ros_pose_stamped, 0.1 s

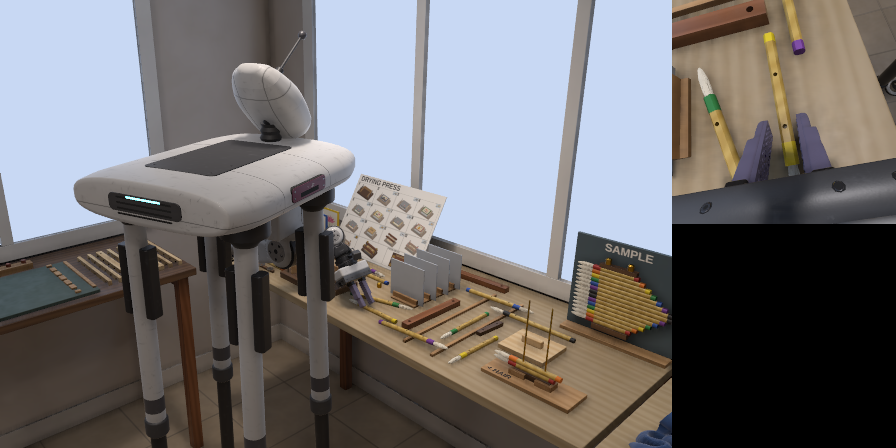R 482 -111 805, -22 -60 -77, -94 34 0, 26. Base. Camera -1072 -856 1665, 83 45 -33, 48 -88 -1
pose: {position: {x: 0.4817, y: -0.1109, z: 0.8051}, orientation: {x: 0.539, y: -0.770, z: 0.197, w: 0.278}}
gripper: {position: 0.0260}
base: {forward: 0.0000, left: 0.0000, turn_left: 0.000}

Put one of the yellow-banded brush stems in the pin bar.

pose: {position: {x: 0.4817, y: -0.1110, z: 0.7983}, orientation: {x: 0.539, y: -0.770, z: 0.198, w: 0.277}}
